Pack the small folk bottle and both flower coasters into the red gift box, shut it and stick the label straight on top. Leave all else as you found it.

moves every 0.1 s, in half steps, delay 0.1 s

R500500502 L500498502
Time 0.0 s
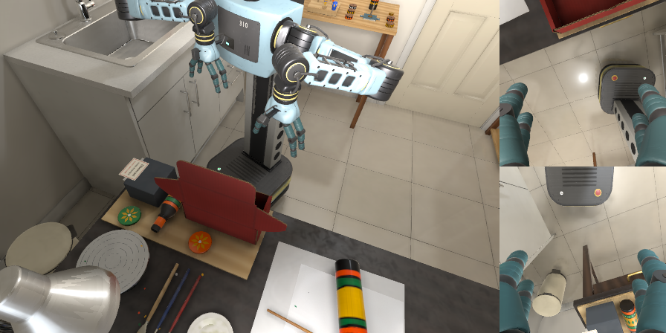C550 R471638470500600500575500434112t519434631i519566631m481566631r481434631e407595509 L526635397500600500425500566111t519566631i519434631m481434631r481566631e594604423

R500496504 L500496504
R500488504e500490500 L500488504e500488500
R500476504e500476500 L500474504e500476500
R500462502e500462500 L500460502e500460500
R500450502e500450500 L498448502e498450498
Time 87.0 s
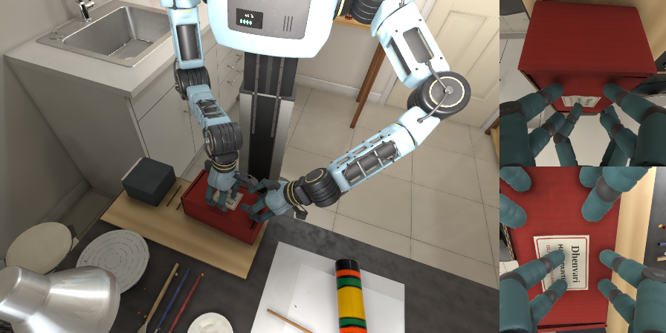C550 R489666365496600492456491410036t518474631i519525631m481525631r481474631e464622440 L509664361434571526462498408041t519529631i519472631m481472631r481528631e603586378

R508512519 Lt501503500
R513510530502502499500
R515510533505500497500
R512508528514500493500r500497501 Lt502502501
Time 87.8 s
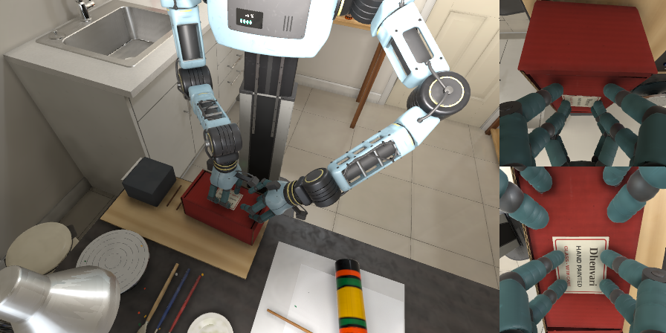C550 R491667369500600501455501411037t518473631i519526631m481527631r481474631e465622440 L509664361434571526462498408041t519529631i519472631m481472631r481528631e603586378

R493506490t500501500 L499506503
R494500492i500502501r500501500 L501494504
R495492493m500502501r500501500 L502478503
R498474501i500504502 L510456500t501500501
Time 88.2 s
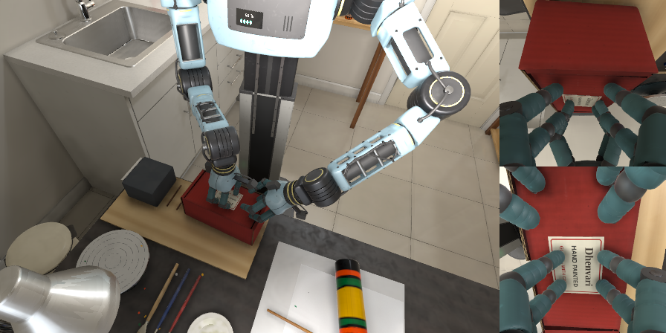C550 R490667368501600502455503411033t518474631i519523630m481523630r481473631e465622438 L509664362435571526462499408042t519530631i519472631m481472631r481528631e603586378

R498456511497500502500i500504501m500504501 L520438501t499499500
R494440533484500509500i500501500m500502500 L537428501t499498499
R487432552470500516500m500501500 L550430502500500500500t499498499
R480426567457500522500 L550438499
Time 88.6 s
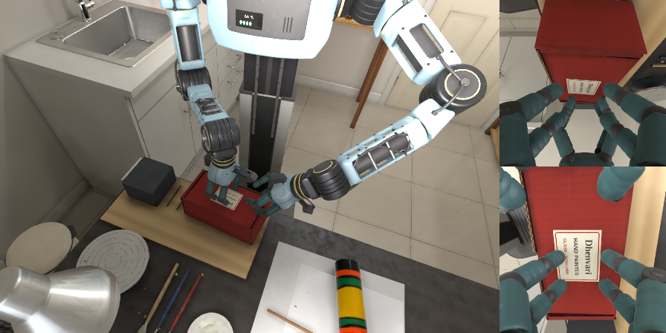C550 R490660370499600498455498410037t518474631i519527631m481526631r481474631e465622440 L513654361435571527462500408040t519529631i519472631m481472631r481528631e608582379

R479424572451500524500 L542450498e536468514
R480434567456500521500 L525468497
R484446555465500517500 L512484499
R489468534478500510500
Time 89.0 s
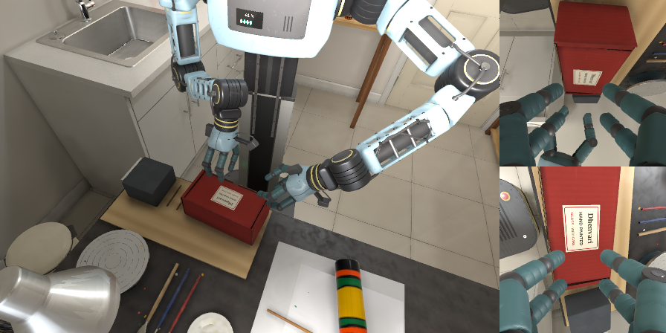C550 R486648381486595471458468415036t518474631i519526631m481527631r481474631e457625457 L520647360435571527462500408040t519528631i519472631m481472631r481528631e616576382

R495482518
hold
hold
hold
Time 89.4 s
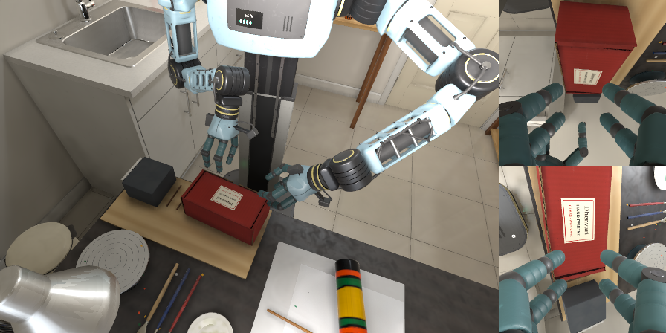C550 R486645382484593467458463417036t518474631i519526631m481527631r481474631e455625459 L520647360435571527462500408040t519528631i519472631m481472631r481528631e616576382

hold
hold
R498502504 L498500504
L495500503
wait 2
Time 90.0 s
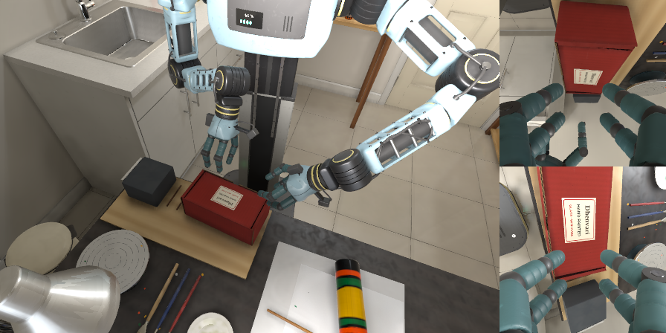C550 R486646383484593467458463417036t518474631i519526631m481527631r481474631e455625459 L520647361435571527462500408040t519528631i519472631m481472631r481528631e615576382

hold
hold
R500518490503500501500
R505540475504500499500
R508566456508500497500
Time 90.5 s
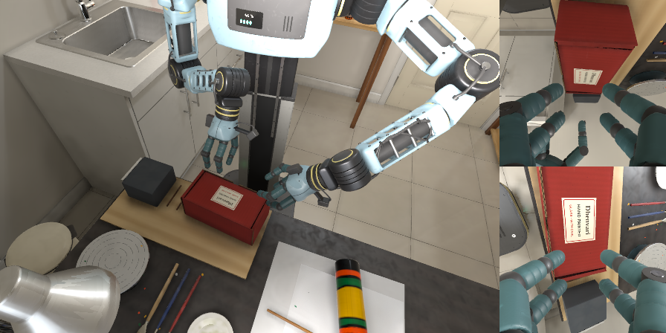C550 R486648381484593468459464416036t518474631i519526631m481527631r481474631e455625458 L520647361435571527462500408040t519528631i519472631m481472631r481528631e615576381

R510584447508500494500e511500463
R508586456508500494500
R505578472
R502558489
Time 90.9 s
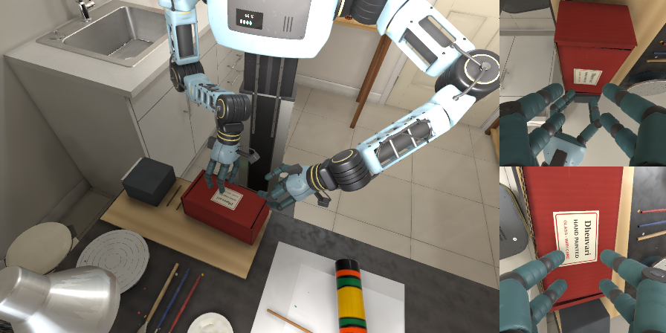C550 R487661374486595473458469415036t518474631i519526631m481527631r481474631e457625453 L520647360435571527462500408040t519528631i519472631m481472631r481528631e615576381

R499540498
R498522501
hold
R498502501
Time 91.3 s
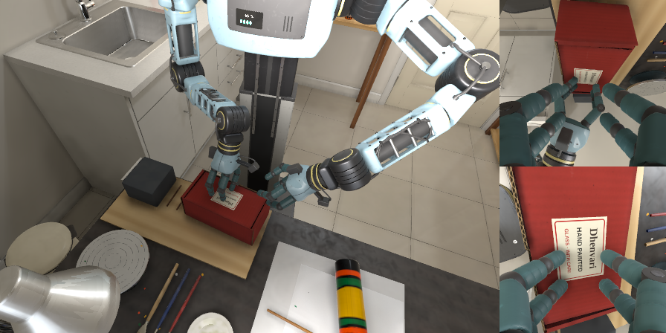C550 R488665373486595473457469415035t518475631i519526631m481527631r481475631e457625454 L520647361435571527462500408040t519528631i519472631m481472631r481528631e616576382

R497492499
R497472502r500498501
R497448509498500501500
R493422529495500503500
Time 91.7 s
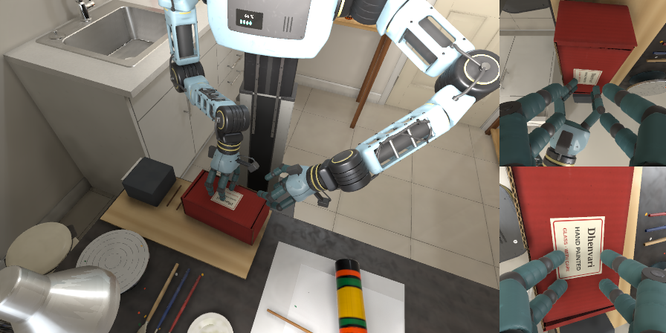C550 R487664373486595473458469415036t518474631i519526631m481527631r481474631e457625454 L520647360435571527462500408040t519528631i519472631m481472631r481528631e615576381

R489410548491500504500 L501498504
R488412557489500505500r500501500
R487426552491500504500
R490452536
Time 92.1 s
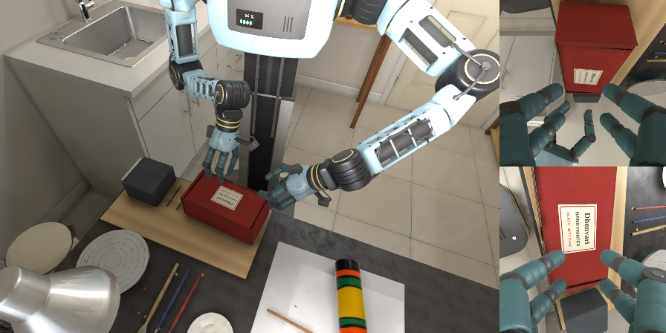C550 R486649380485593467459464416036t518474631i519526631m481527631r481474632e455625458 L520647361435571527462500408040t519528631i519472631m481472631r481528631e616576382

hold
hold
hold
R499498503
